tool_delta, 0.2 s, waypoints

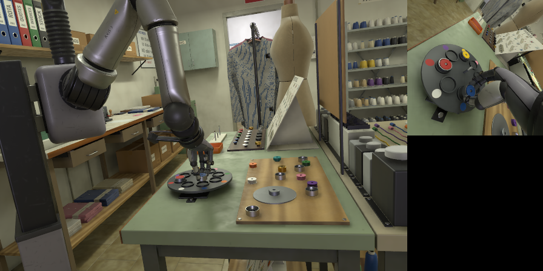R -35 257 756, -1 100 0, 45 0 89, 23, tips 13 22 104, 20 57 105, 5 57 105, -9 36 47. Base. Camera 304, -2 20 98, 99 11 0

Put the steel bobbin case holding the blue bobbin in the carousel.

R499500511500500500485t501514496i499493498m500493497r500500501 B500500500
